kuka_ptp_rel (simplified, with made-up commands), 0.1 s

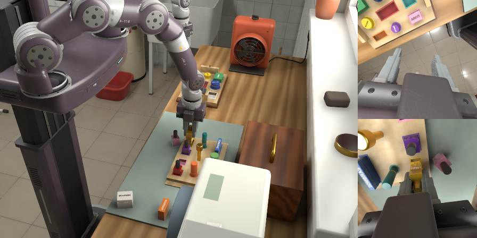R joints -42 61 28 66 1 24 131, 386 111 927, 0 0 -100, -100 -2 0, 20. L joints 58 28 29 108 0 15 -93, 233 470 1061, 0 0 -100, -58 -82 0, 60. Torso joints 918. Base. Camera 635 -853 1722, -23 77 -60, 95 30 1

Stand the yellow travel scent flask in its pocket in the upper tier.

R: PTP_REL {A1 0.01, A2 0.90, A3 -0.07, A4 -0.62, A5 -0.01, A6 -0.22, A7 -0.01}
R: GRIP(0.1)
